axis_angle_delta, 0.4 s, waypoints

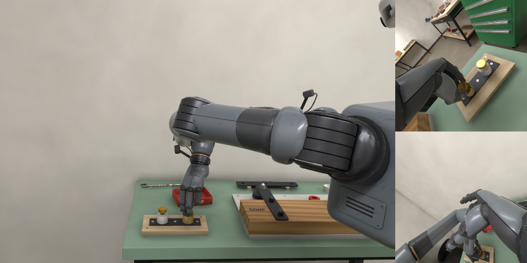R 483 66 356, 37 92 -16, 93 -37 0, 71, tips 17 -13 122, 29 105 124, 6 44 75, -13 40 67. L 557 203 69, 1 -1 -100, 70 -71 1, 15, tips 15 -32 123, 25 -64 124, 6 -63 124, -13 -40 61. Base. Camera -294 729 571, 82 -52 -25, -53 -85 5

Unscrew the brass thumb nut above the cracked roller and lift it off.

right position: -0.1 0.0 0.0; rotation: 0.26 -0.87 0.43 0.1; thumb: 0.0 0.0 0.0; index: 0.0 0.0 0.0; middle: 0.0 0.0 0.0; ring: 0.0 0.0 0.0
left position: -0.1 0.2 0.1; rotation: -0.02 0.00 1.00 50.1; gripper: 0.2; thumb: 0.4 -1.2 -0.3; index: -0.1 0.7 -0.2; middle: 0.0 0.7 -0.2; ring: 0.0 -0.1 -0.4
base: 0.0 0.0 0.0
